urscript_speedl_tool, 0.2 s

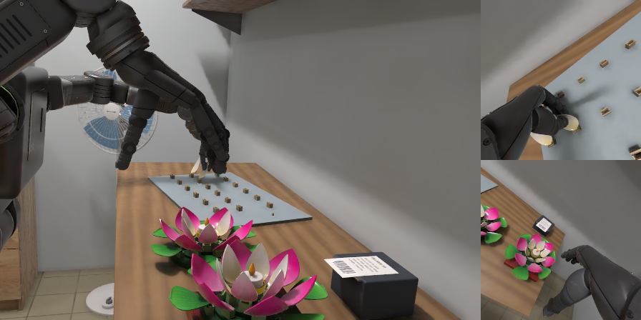R -81 123 551, 0 100 0, 97 0 25, 96, tips 15 -12 123, 21 106 124, 4 106 125, -13 107 122, -28 104 102. L -98 358 1549, -12 99 -6, -88 -13 -45, 0, tips 15 -38 125, 24 -52 126, 6 -52 126, -10 -40 66, -22 -39 60. Base. Camera 425, 1 21 98, 100 -6 0

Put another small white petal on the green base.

speedl(in_tool([0.000, 0.000, 0.000, 0.00, 0.00, 0.00]), a=5) # right
rq_move(0) # right
set_thumb([0.000, 0.000, 0.000]) # right
set_index([0.000, 0.000, 0.000]) # right
set_middle([0.000, 0.000, 0.000]) # right
set_ring([0.000, 0.000, 0.000]) # right
set_little([0.000, 0.000, 0.000]) # right
speedl(in_tool([0.001, 0.000, -0.008, 0.00, 0.00, 0.00]), a=5) # left
rq_move(255) # left
set_thumb([0.005, -0.008, -0.008]) # left
set_index([-0.003, 0.010, -0.002]) # left
set_middle([0.000, -0.002, -0.003]) # left
set_ring([0.000, 0.000, -0.005]) # left
set_little([0.004, 0.000, -0.005]) # left
set_base([0.000, 0.000, 0.00])
